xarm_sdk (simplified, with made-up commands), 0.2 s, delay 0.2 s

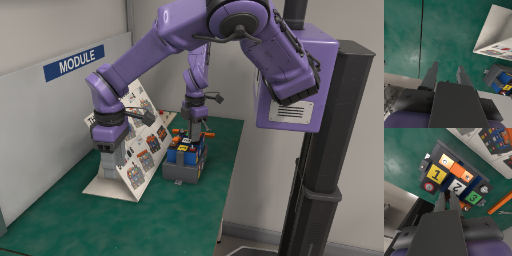R 319 -6 937, 0 0 -100, 63 -77 0, 13. L 466 337 1013, 0 0 -100, -3 -100 0, 46. Base. Camera 195 943 1435, 12 -89 -44, -99 -15 3
right.set_servo_cartesian([319.5, -6.3, 936.8, 179.9, -0.1, 39.3])
right.set_gripper_position(119)
left.set_servo_cartesian([466.2, 337.2, 1012.9, -179.9, 0.1, -1.5])
left.set_gripper_position(414)
base.move(0.0, 0.0, 0.0)

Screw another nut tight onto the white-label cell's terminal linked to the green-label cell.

right.set_servo_cartesian([311.6, -2.9, 936.6, 180.0, -0.1, 96.0])
left.set_servo_cartesian([466.7, 336.7, 1012.9, -179.9, 0.2, -1.5])
base.move(0.1, 0.0, 0.0)
